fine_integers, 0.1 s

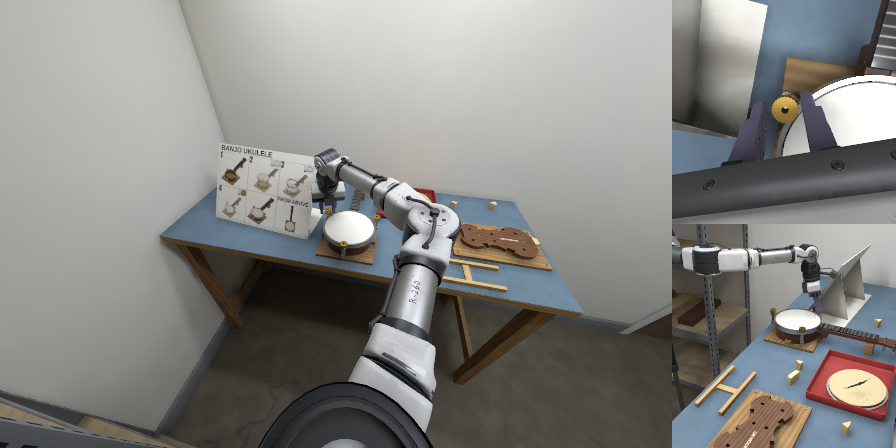R 911 100 94, 25 6 -97, 23 -97 0, 32. Base. Camera 253 8 605, 75 7 -66, 9 -100 0
91106,10012,9392,-30678,-3577,-3945,3249,0,0,0

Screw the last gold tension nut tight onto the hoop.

91173,9951,9275,-28495,-10442,-3573,3249,5,4,0
